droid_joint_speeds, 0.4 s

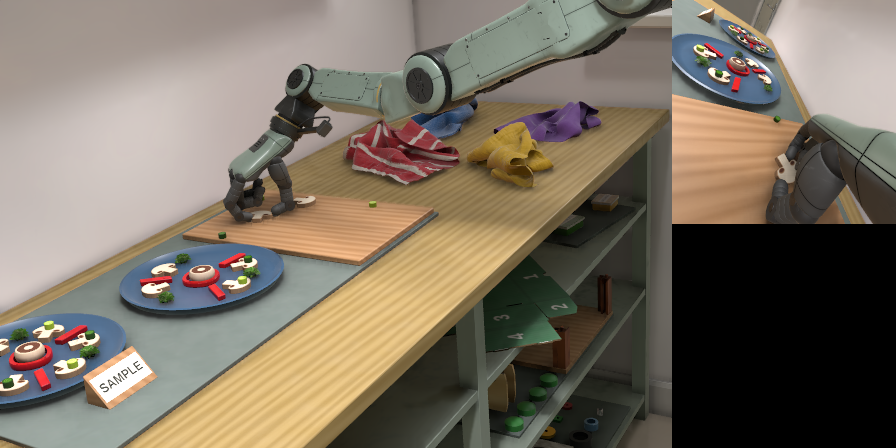R joints 17 59 30 37 -77 -75, 817 -90 17, 1 2 -100, 59 80 2, 20, tips 22 29 129, 23 84 131, 8 52 89, -14 48 79. Torso joints 603. Base. Camera -275 1278 627, 53 -78 -34, -84 -53 -10

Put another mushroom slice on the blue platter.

[0.00, 0.01, -0.03, 0.00, 0.02, -0.01, 0.84, 0.002, -0.010, -0.003, 0.002, 0.001, -0.004, 0.000, 0.000, -0.008, 0.000, 0.000, -0.006, 0.000, 0.000, 0.000, 0.000]
